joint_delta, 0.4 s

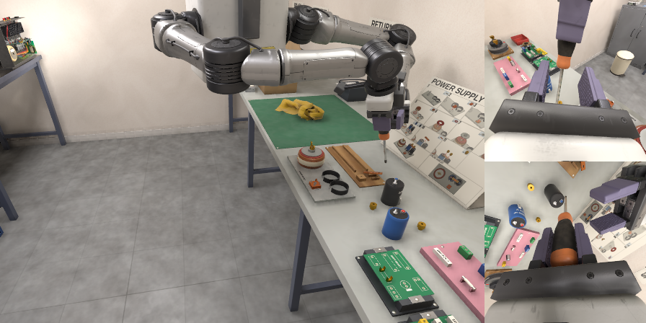R joints 87 -3 -86 70 -83 71 -149, 527 189 1117, -7 41 -91, -63 69 36, 29. L joints 59 75 -88 117 -129 -21 5, 483 256 1086, 61 -79 -2, -78 -59 -21, 46. Torso joints 503. Base. Camera 1049 -411 1429, -79 33 -52, 38 92 0

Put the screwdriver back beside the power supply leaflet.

R500500500500500500500471 L490451528481537533464500 B500500500
